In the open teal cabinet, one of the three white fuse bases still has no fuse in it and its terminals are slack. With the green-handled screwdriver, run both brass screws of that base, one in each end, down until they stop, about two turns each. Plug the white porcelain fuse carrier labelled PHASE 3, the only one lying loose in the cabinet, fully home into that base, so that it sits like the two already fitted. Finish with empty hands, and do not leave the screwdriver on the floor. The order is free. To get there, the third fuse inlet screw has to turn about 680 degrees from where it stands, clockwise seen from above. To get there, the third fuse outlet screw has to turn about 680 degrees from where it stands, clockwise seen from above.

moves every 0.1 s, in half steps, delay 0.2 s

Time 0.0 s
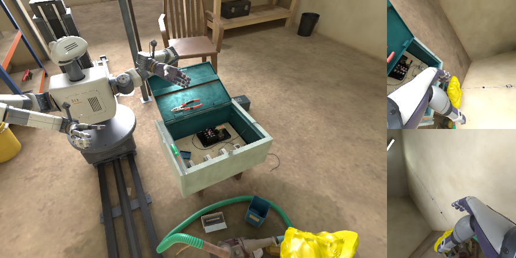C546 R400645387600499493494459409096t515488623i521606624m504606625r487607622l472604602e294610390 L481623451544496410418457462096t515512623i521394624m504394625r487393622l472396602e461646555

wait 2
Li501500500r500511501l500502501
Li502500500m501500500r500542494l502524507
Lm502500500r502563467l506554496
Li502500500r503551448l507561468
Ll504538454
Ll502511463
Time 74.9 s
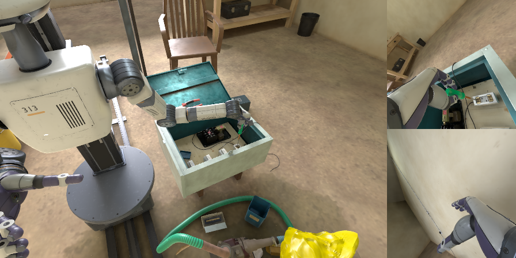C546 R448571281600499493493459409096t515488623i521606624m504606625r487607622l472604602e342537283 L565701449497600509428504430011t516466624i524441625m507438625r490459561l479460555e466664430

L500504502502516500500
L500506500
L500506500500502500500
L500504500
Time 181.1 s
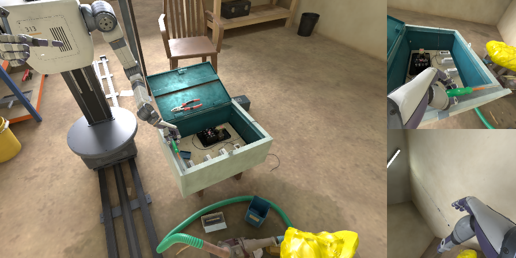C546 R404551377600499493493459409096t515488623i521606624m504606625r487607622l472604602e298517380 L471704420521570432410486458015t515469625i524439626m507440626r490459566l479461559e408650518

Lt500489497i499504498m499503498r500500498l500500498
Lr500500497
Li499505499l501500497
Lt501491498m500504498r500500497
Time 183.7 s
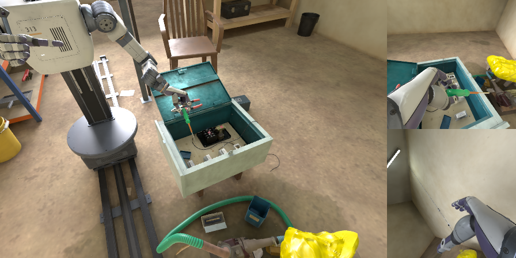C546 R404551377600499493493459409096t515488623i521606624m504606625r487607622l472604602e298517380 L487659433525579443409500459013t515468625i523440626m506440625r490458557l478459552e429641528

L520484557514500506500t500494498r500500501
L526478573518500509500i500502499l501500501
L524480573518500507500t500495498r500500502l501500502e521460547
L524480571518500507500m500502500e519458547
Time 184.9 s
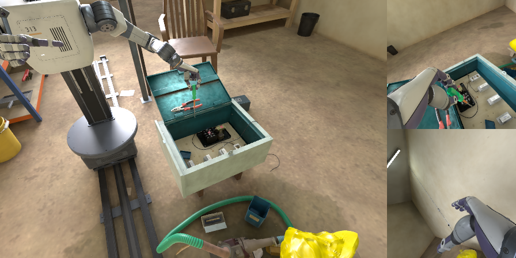C546 R404551377600499493493459409096t515488623i521606624m504606625r487607622l472604602e298517380 L500648474512595472405502468013t515468625i524441625m506439626r490459562l478460556e432619553

L528478583520522501500e459498521
L528480581520522501500e460516507
L528480581520522501500e466516503
L528480581520522501500e474512499
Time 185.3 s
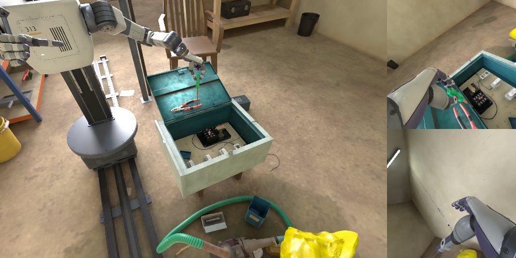C546 R404551377600499493493459409096t515488623i521606624m504606625r487607622l472604602e298517380 L505644490508598483402505481013t515468625i523440625m506439626r490459562l478460556e427616558

L528478583522522501500e480508499
L526480581520522501500e488502502
L528480581520522501500e494498502
L528480583522522501500e498494504
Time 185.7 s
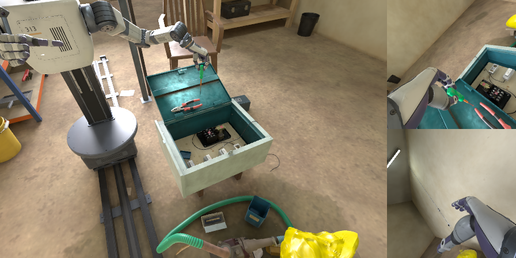C546 R404551377600499493493459409096t515488623i521606624m504606625r487607622l472604602e298517380 L511639509505600497400505500013t515468625i523440625m506439626r490459562l478460556e421619558

L524480575520520501500e502494502
L515488548512514500500e502498502
L505494518e502502500
hold
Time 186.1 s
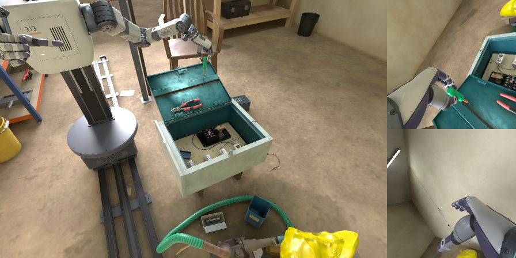C546 R404551377600499493493459409096t515488623i521606624m504606625r487607622l472604602e298517380 L516636524505600509401503514013t515468625i523440625m506439626r490459562l478460556e421618559

hold
Li501500500m500503498
hold
L500500500 B503501500
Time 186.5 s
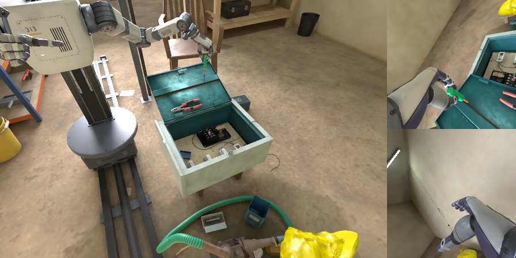C546 R404551377600499493493459409096t515488623i521606624m504606625r487607622l472604602e298517380 L516636525505599509401503515013t515468625i523440625m506439626r490459562l478460556e421618559

Lt500497499i500501500 B509501500
B518500500
B528500500
B539500500
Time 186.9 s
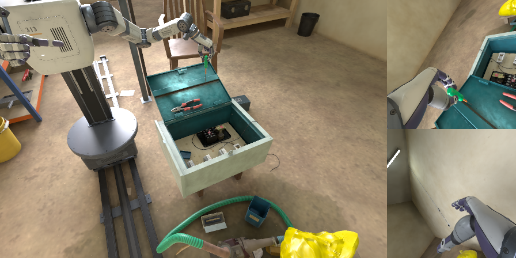C546 R406551374600499493493459409096t515488623i521606624m504606625r487607622l472604602e300517377 L517636522505599509401504514013t515468625i524441625m507439625r490459562l478460556e422618556

B547500501
B554501501
B560501501
B566500500
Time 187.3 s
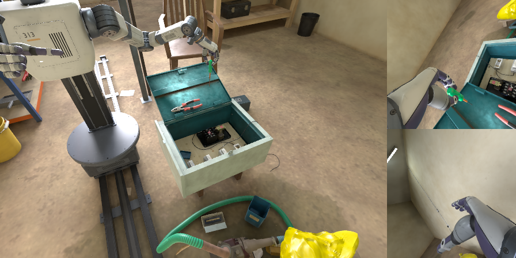C546 R413551357600499493493459409096t515488623i521606624m504606625r487607622l472604602e307517360 L525636505505599509401504514013t515468625i524441625m507439625r490459562l478460556e430618539

B569500501
B571501501
B572501501
B572500500
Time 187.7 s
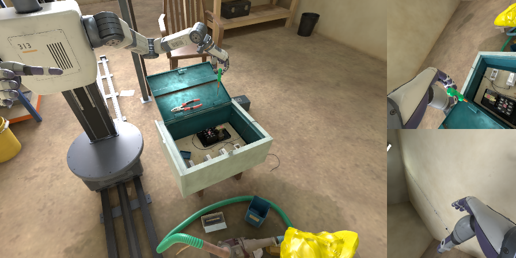C546 R424551334600499493493459409096t515488623i521606624m504606625r487607622l472604602e316517341 L535636483505599509401504514013t515468625i524441625m507439625r490459562l478460556e438618520

B570500500
B566501501
B561501501
B554500501
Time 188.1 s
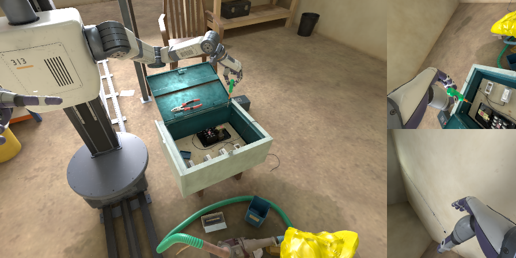C546 R437551305600499494494459409096t515488623i521606624m504606625r487607622l472604602e331517307 L548636453505599509401504514013t515468625i524441625m507439625r490459562l478460556e453618487

B548500500
B539500500
B531500500
B521500501
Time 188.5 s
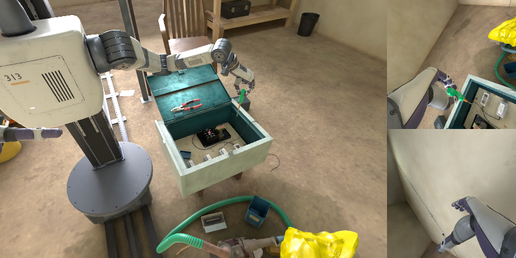C546 R446551286600499494494459409096t515488623i521606624m504606625r487607622l472604602e340517288 L557636434505599509401503514013t515468625i524441625m507439625r490459562l478460556e462618468

B511500500
hold
hold
hold
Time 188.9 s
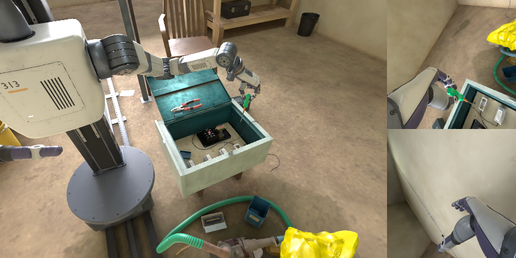C546 R449551281600499494494459409096t515488623i521606624m504606625r487607622l472604602e342517283 L559636429505599509401503514013t515468625i524441625m507439625r490459562l478460556e464618463

hold
hold
R500504500 L500504500
R500518500e500518500 L500518500e500518500
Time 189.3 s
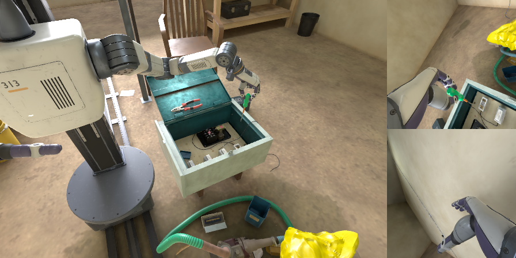C546 R448551281600499494494459409096t515488623i521606624m504606625r487607622l472604602e342517283 L559636430505599509401503514013t515468625i524441625m507439625r490459562l478460556e464618463

R500536500e500536500 L500534500e500536500
R500550500e502548498 L500548500e498546500
R500552500e504548496 L500552500e496546498
R500548500e504546498 L500550500e498544500
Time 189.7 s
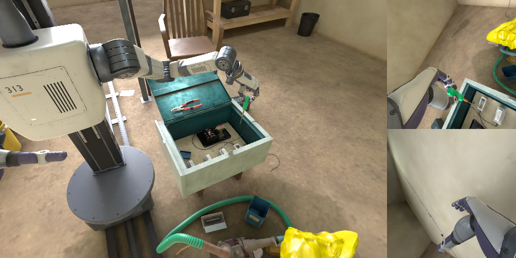C546 R448558281600499494494459409096t515488623i521606624m504606625r487607622l472604602e343523283 L559642430505599509401503514013t515468625i524441625m507439625r490459562l478460556e464624463

R500546500e500544500 L500544500e500544500
R500542500e498544500 L500540500e502544500
R500538500e496540502 L500536500e502542500
R500524500e494530506 L500524500e506534502
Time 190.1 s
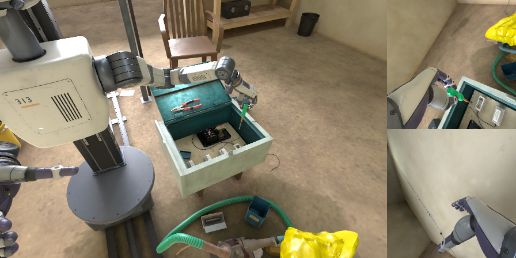C546 R448568281600499494494459409096t515488623i521606624m504606625r487607622l472604602e343533283 L559652430505599509401503514013t515468625i524441625m507439625r490459562l478460556e463634463

R500510500 L500510500
hold
hold
hold
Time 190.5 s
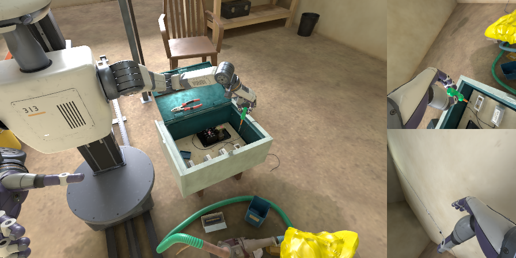C546 R448571281600499494494459409096t515488623i521606624m504606625r487607622l472604602e342537283 L559655430505599509401504514013t515468625i524441625m507439625r490459562l478460556e464638463

L500502500
L500506504500494500500t501496499i499502499
L504516510498480498500t501495499
L506524516496468498500r500500499
L505528520494462496500l501500499
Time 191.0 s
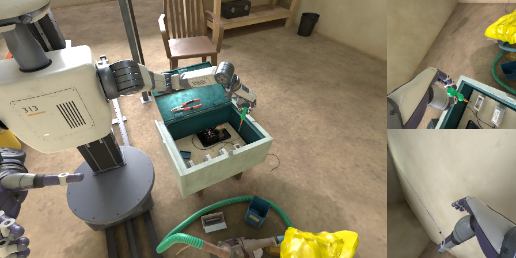C546 R448571281600499494494459409096t515488623i521606624m504606625r487607622l472604602e342537283 L559656430505599509401504512013t515468625i524441625m507439625r490459562l478460556e464638463

L505528520496462496500
L505528520496462496500
L505530520496462498500
L505530520496462496500
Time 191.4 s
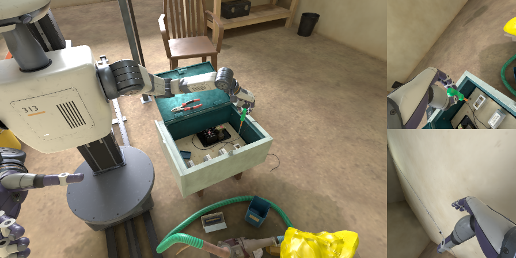C546 R448571281600499494494459409096t515488623i521606624m504606625r487607622l472604602e342537283 L560661434505600507401506487012t516468625i523441625m507439625r490459561l479460555e462643459

L505528518496462496500
L505526518496462496500
L505528520494462498500e509518478
L505528520496462498500e509516480
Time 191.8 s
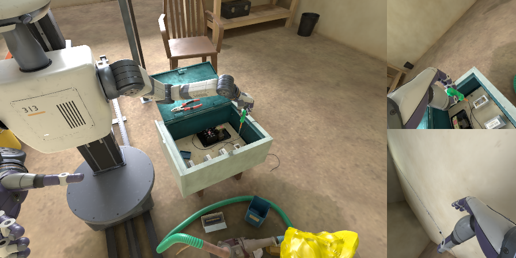C546 R448571281600499494494459409096t515488623i521606624m504606625r487607622l472604602e342537283 L561668438506600505410508457012t516468625i523441625m507439625r490459561l479460555e463650453

L507528520496462498500
L507528518496462496500
L505528520496462496500
L503530520496462496500t499496499m500503500
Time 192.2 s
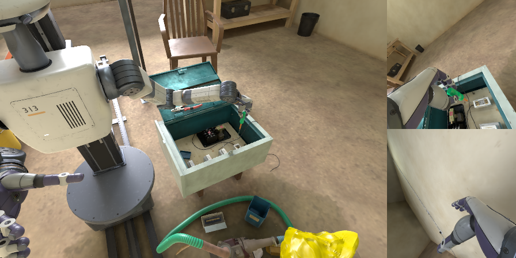C546 R448571281600499494494459409096t515488623i521606624m504606625r487607622l472604602e342537283 L563674442507600503425507434012t516468625i523441625m507439625r490459561l479460555e465654448

L505528520496464498500
L505528518496462498500
L505528518496464496500
L506534516496468496500e513508478
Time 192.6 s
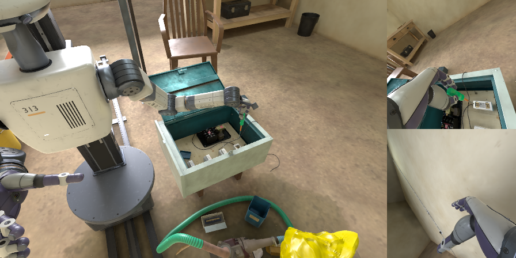C546 R448571281600499494494459409096t515488623i521606624m504606625r487607622l472604602e342537283 L564680446509600502445506417012t515468625i523441625m507439626r490459561l479460555e468657441

L504538514496474498500
L502544510498482500500
L500550504500490500500
L500554502
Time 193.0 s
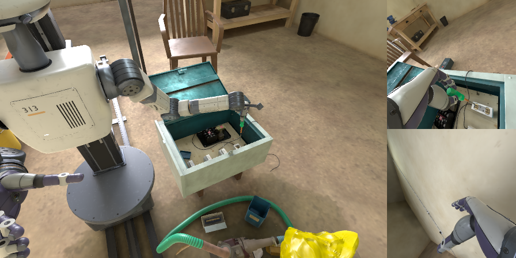C546 R448571281600499494494459409096t515488623i521606624m504606625r487607622l472604602e342537283 L565687449511599501465504406012t515468625i523441625m507439626r490459561l479460555e470659437

L500548500
L500526500
hold
hold
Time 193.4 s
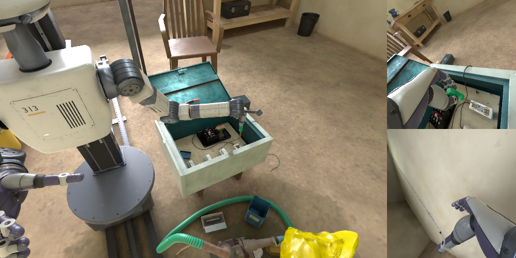C546 R448571281600499494494459409096t515488623i521606624m504606625r487607622l472604602e342537283 L565697450510599501468505406012t515468625i523441625m507439626r490459561l479460555e469661435

hold
hold
Le498508484
Le499516468
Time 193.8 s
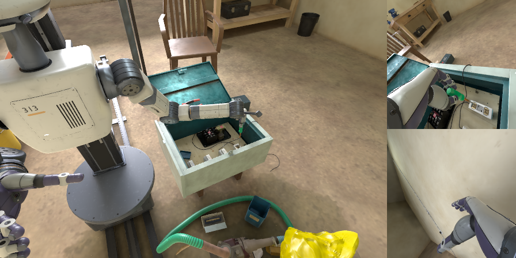C546 R448571281600499494494459409096t515488623i521606624m504606625r487607622l472604602e342537283 L565698450511599501467505406012t515468625i523441625m507439626r490459561l479460555e469661434

L502500500500498500500e503518458
L502498498500488500500e515516454
L502500496502474504500
L504500494502454508500
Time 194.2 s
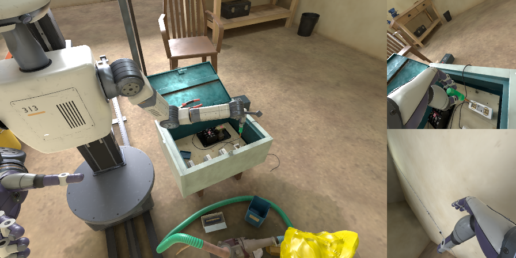C546 R448571281600499494494459409096t515488623i521606624m504606625r487607622l472604602e342537283 L565697450510599501470504405012t515468625i523441625m507439626r490459561l479460555e470664427

L510500496502438510500i500501500m499504498
L512502498500428510500
L510504502500424512500
L510506508498424512500
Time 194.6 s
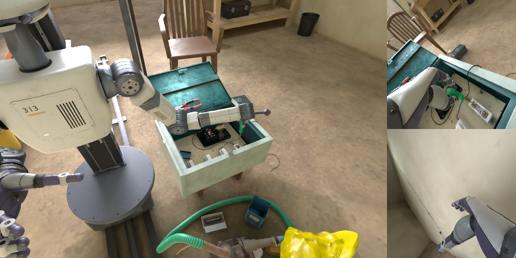C546 R448571281600499494494459409096t515488623i521606624m504606625r487607622l472604602e342537283 L566698449503600504510504401012t515468625i523441625m506440626r490459561l479460555e484661417

L508508512496426512500
L506508514496436510500
L504508514496446508500
L504508512496452506500
